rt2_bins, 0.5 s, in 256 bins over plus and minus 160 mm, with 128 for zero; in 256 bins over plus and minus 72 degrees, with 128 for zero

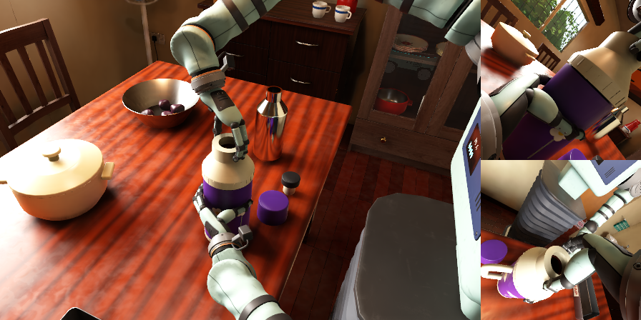R 450 -112 257, 0 0 -100, -85 52 0, 61, tips 10 1 104, 18 76 105, 4 75 105. L 447 -104 128, -3 -100 3, -100 3 0, 81, tips 14 13 101, 18 -97 98, 4 -98 100. Base. Camera 227 407 674, 28 -73 -63, -92 -38 4

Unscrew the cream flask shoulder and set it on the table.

0 128 128 128 128 128 128 0 130 117 127 128 140 126 128 141 127 128 128 128 128 128 128 0 128 128 128 128 128 128 128 128 128 128 128 128
